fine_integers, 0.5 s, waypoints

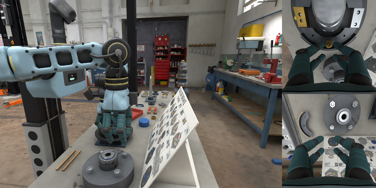R 465 -380 1042, 0 0 -100, 0 100 0, 26, tips 19 -21 131, 19 21 131, -19 21 131, -19 -21 131. L 343 -153 932, 0 0 -100, 100 0 0, 19, tips 19 18 131, 19 -18 131, -19 -17 131, -19 18 131. Base. Camera 584 -749 1258, -15 96 -25, 99 15 -1
46479,-37979,104153,-41,-31397,-16,2563,1856,-2084,13092,1857,2098,13115,-1857,2065,13091,-1857,-2081,13102,34263,-15275,93249,22208,22213,0,1910,1852,1772,13084,1857,-1757,13109,-1857,-1717,13053,-1857,1815,13067,0,0,0

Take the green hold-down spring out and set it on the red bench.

46461,-37979,104160,-11,-31406,26,2578,1856,-2106,13098,1857,2109,13069,-1857,2103,13100,-1857,-2150,13092,34306,-15311,93048,22096,22342,0,1839,1852,1629,13083,1857,-1806,13126,-1857,-1023,13166,-1857,1120,13180,-29,-90,-2
